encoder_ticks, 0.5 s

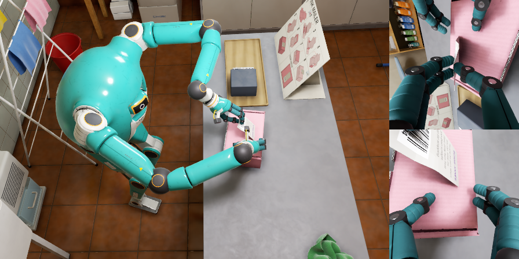R joints 87 42 -45 65 100 -74 21, 634 -45 102, 5 65 -76, 97 14 19, 60, tips 0 -39 146, 12 38 147, -12 38 147. L joints 113 40 -77 106 54 -92 97, 572 9 170, 68 7 -73, -72 -6 -69, 0, tips 0 7 145, 12 -8 146, -12 -6 147. Torso joints 425. Base. Camera 706 -810 1386, -21 51 -84, 96 27 -7
3039,2526,1531,2788,3188,1208,2289,60,0,-39,146,12,38,147,-12,38,147,3337,2500,1167,3256,2658,1000,3148,0,0,7,145,12,-8,146,-12,-6,147,425,0,0,2048

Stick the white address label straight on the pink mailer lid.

3036,2528,1529,2797,3180,1216,2291,65,0,-43,146,12,38,147,-12,39,147,3352,2486,1103,3294,2524,978,3230,0,0,3,144,12,-5,145,-12,-3,146,423,0,0,2048
